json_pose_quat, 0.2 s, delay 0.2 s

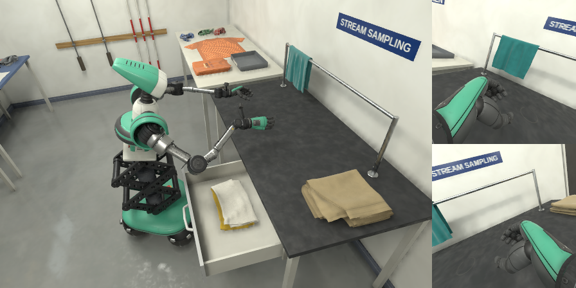R 769 -152 934, 70 56 -45, 70 -66 27, 38, tips 15 20 124, 21 73 125, 4 73 125, -12 74 122, -27 75 109. L 770 159 933, 70 -54 -45, -69 -66 -28, 38, tips 15 -20 124, 21 -73 125, 4 -74 125, -12 -74 122, -28 -76 109. Base. Camera 201 -1390 1830, 15 77 -62, 97 -24 -7
{"right": {"position": [0.769, -0.152, 0.934], "rotation": [0.096, -0.751, -0.400, -0.517], "gripper": 0.038, "thumb": [0.015, 0.020, 0.124], "index": [0.021, 0.073, 0.125], "middle": [0.004, 0.073, 0.125], "ring": [-0.012, 0.074, 0.122], "little": [-0.027, 0.075, 0.109]}, "left": {"position": [0.770, 0.159, 0.933], "rotation": [0.088, 0.753, -0.400, 0.515], "gripper": 0.038, "thumb": [0.015, -0.020, 0.124], "index": [0.021, -0.073, 0.125], "middle": [0.004, -0.074, 0.125], "ring": [-0.012, -0.074, 0.122], "little": [-0.028, -0.076, 0.109]}, "base": [0.000, 0.000, 0.000]}

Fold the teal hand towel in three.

{"right": {"position": [0.770, -0.152, 0.934], "little": [-0.027, 0.076, 0.109]}, "left": {"ring": [-0.012, -0.073, 0.121]}, "base": [0.045, 0.038, -0.002]}
